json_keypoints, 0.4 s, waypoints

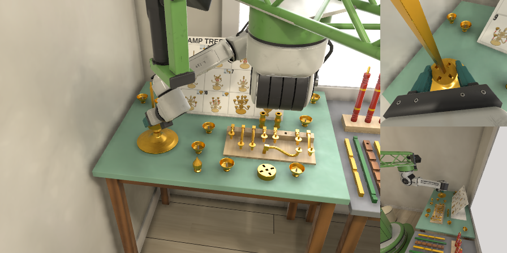R 808 104 93, 74 3 -67, 4 -100 0, 58. Base. Camera -120 425 765, 73 -36 -59, -47 -88 -4
{"arm": {"points": [719.3, 100.7, 173.4, 806.7, 142.9, 92.9, 810.1, 65.4, 93.2]}, "base": [0.0, 0.0, 0.000]}

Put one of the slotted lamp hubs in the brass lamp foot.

{"arm": {"points": [718.9, 99.7, 173.1, 806.0, 147.7, 92.3, 809.7, 58.2, 92.7]}, "base": [0.1, 0.0, 0.000]}
